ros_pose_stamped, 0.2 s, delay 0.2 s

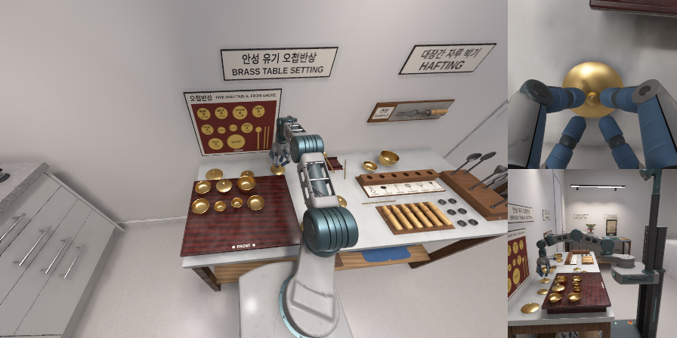R 739 -64 67, 0 0 -100, 65 76 0, 30, tips 0 -25 157, 25 0 157, 0 24 158, -24 0 157. Base. Camera 19 156 781, 69 -6 -72, -9 -100 0
pose: {position: {x: 0.7388, y: -0.0644, z: 0.0671}, orientation: {x: -0.344, y: -0.939, z: 0.001, w: 0.001}}
gripper: {position: 0.0302}
thumb: {thumb_x: 0.0000, thumb_y: -0.0247, thumb_z: 0.1570}
index: {index_x: 0.0249, index_y: 0.0000, index_z: 0.1570}
middle: {middle_x: 0.0000, middle_y: 0.0245, middle_z: 0.1575}
ring: {ring_x: -0.0243, ring_y: 0.0000, ring_z: 0.1571}
base: {forward: 0.0000, left: 0.0000, turn_left: 0.000}

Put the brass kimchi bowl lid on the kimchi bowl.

pose: {position: {x: 0.7403, y: -0.0643, z: 0.0375}, orientation: {x: -0.345, y: -0.939, z: 0.001, w: 0.001}}
gripper: {position: 0.0210}
thumb: {thumb_x: 0.0000, thumb_y: -0.0207, thumb_z: 0.1570}
index: {index_x: 0.0209, index_y: 0.0000, index_z: 0.1570}
middle: {middle_x: 0.0000, middle_y: 0.0194, middle_z: 0.1575}
ring: {ring_x: -0.0203, ring_y: 0.0000, ring_z: 0.1571}
base: {forward: 0.0001, left: 0.0000, turn_left: 0.000}
